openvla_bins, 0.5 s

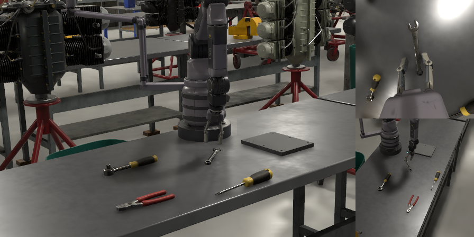R 119 67 1986, -5 88 47, 98 13 -13, 34. Camera 1502, -3 -97 -25

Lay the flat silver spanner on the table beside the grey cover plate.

126 130 130 152 158 105 94
